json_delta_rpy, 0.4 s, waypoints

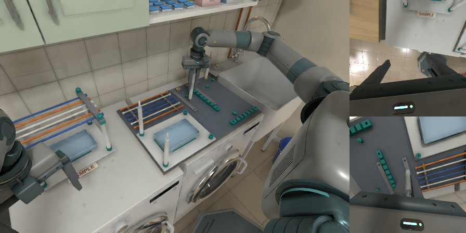R 604 -337 151, 0 0 -100, 69 72 -1, 17. L 532 434 265, 0 0 -100, 0 -100 0, 128. Base. Camera 232 421 736, 37 -61 -70, -81 -58 7

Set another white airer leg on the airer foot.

{"right": {"position": {"x": -20.4, "y": 62.8, "z": -1.6}, "rotation": {"roll": 0.6, "pitch": 0.4, "yaw": 43.5}, "grip": 0.10}, "left": {"position": {"x": 0.0, "y": -0.1, "z": 0.0}, "rotation": {"roll": 0.0, "pitch": -0.1, "yaw": 0.0}}, "base": {"forward": -0.1, "left": -0.1, "turn_left": 0.0}}
